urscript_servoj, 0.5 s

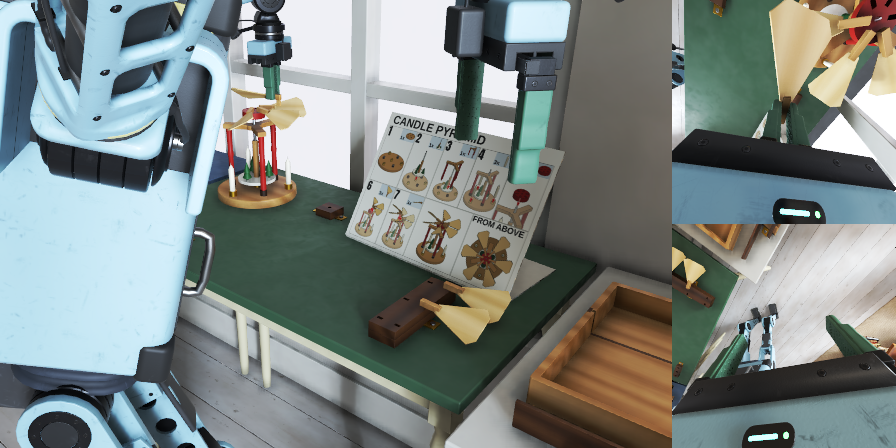R joints -1 126 36 118 -53 87 -137, 352 -320 456, 0 0 -100, 0 -100 0, 110. L joints 66 118 -61 110 105 -78 136, 236 614 304, 2 0 -100, 62 79 1, 9. Torso joints 487. Base. Camera 129 -806 613, 16 90 -41, 98 -18 0
servoj([-0.0185, 2.1926, 0.6254, 2.0529, -0.9187, 1.5185, -2.3927]) # right
rq_move(0) # right
servoj([1.1478, 2.0670, -1.0575, 1.9152, 1.8329, -1.3535, 2.3814]) # left
rq_move(235) # left
set_torso([0.487])
set_base([0.000, 0.000, 0.0000])

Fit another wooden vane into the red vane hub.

servoj([-0.0151, 2.1922, 0.6264, 2.0526, -0.9182, 1.5211, -2.3925]) # right
servoj([1.1307, 2.0879, -1.1899, 1.5316, 1.9126, -1.3293, 2.6265]) # left
rq_move(255) # left
